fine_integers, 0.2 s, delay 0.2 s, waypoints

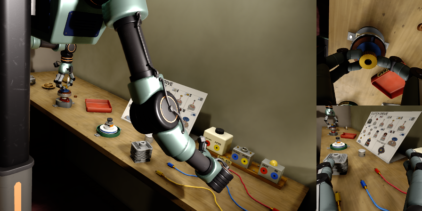R 406 -322 138, 49 87 -7, 87 -48 14, 126, tips 0 -75 146, 12 74 147, -12 74 147. L 403 499 99, 0 0 -100, 97 24 0, 21, tips 0 19 129, 12 -18 130, -12 -18 131. Base. Camera -410 -789 599, 75 57 -33, 65 -75 17
40618,-32166,13775,-16019,-10967,-16240,12610,0,-7490,14558,1152,7366,14673,-1151,7366,14673,40340,49926,9935,-19359,-24719,-51,2051,0,1941,12910,1152,-1811,13038,-1151,-1830,13061,0,0,0

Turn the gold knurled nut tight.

40617,-32184,13761,-16018,-10974,-16245,12610,0,-7487,14559,1152,7361,14675,-1151,7361,14675,40504,49952,9962,-18937,-25031,-35,2054,0,2091,12910,1151,-1823,13045,-1151,-1843,13062,10,50,1
